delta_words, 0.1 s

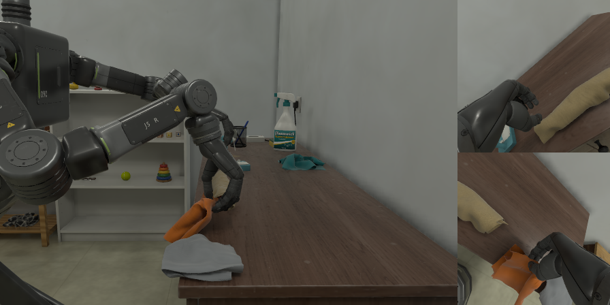R -30 248 747, -31 95 -3, 95 31 7, 0, tips 14 42 123, 21 56 125, 4 58 125, -12 52 122, -28 53 109. L -27 180 1087, 17 99 -1, -98 17 4, 18, tips 15 -30 125, 21 -64 126, 4 -63 126, -12 -63 122, -27 -66 109. Base. Camera 1108, 0 18 98, 100 -1 0

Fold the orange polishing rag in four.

R right 25 down 12 away 1 tipaway 0 close 1t503515494i500491496m500494498r500500500l500500500 L right 0t500499500i500500500m500500500l500501500 B500500500
